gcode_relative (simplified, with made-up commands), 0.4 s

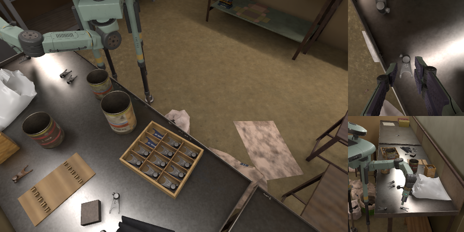R 149 -551 88, -5 14 -99, 94 35 0, 33. Base. Camera 1266 256 840, -57 6 -82, 11 99 -1

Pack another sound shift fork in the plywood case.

G91 G1 X-0.2 Y-0.8 Z-12.0
